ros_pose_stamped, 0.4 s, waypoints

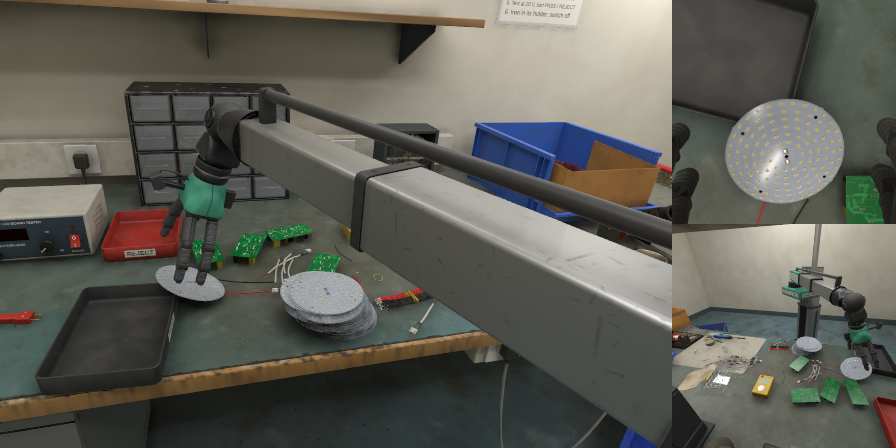R 379 968 97, -27 27 -93, 54 84 8, 126, tips 18 -74 147, 18 73 147, -18 73 147, -18 -74 147. Camera -85 409 496, 79 43 -43, 50 -86 5
pose: {position: {x: 0.3788, y: 0.9684, z: 0.0972}, orientation: {x: -0.270, y: -0.944, z: -0.092, w: 0.168}}
gripper: {position: 0.1261}
thumb: {thumb_x: 0.0184, thumb_y: -0.0739, thumb_z: 0.1468}
index: {index_x: 0.0184, index_y: 0.0734, index_z: 0.1471}
middle: {middle_x: -0.0184, middle_y: 0.0734, middle_z: 0.1469}
ring: {ring_x: -0.0184, ring_y: -0.0736, ring_z: 0.1469}

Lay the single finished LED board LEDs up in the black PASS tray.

pose: {position: {x: 0.3929, y: 0.9694, z: 0.0994}, orientation: {x: -0.246, y: -0.948, z: -0.053, w: 0.194}}
gripper: {position: 0.1260}
thumb: {thumb_x: 0.0184, thumb_y: -0.0741, thumb_z: 0.1471}
index: {index_x: 0.0184, index_y: 0.0745, index_z: 0.1470}
ring: {ring_x: -0.0184, ring_y: -0.0742, ring_z: 0.1469}
